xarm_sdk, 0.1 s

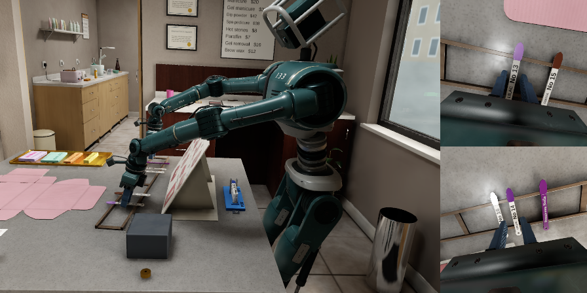R 597 -272 79, 10 -2 -100, -9 -100 1, 29. L 632 93 23, 27 -3 -96, -10 -99 0, 28. Base. Camera 375 1177 547, -6 -96 -28, -100 4 5
right.set_servo_cartesian([596.7, -272.3, 78.7, 179.6, -5.6, -5.1])
right.set_gripper_position(220)
left.set_servo_cartesian([632.3, 93.0, 23.3, -180.0, -15.7, -6.0])
left.set_gripper_position(220)
base.move(0.0, 0.0, 0.0)

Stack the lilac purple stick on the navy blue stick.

left.set_servo_cartesian([632.3, 93.0, 21.3, -180.0, -15.7, -6.0])
left.set_gripper_position(3)
base.move(-0.1, 0.0, 0.0)
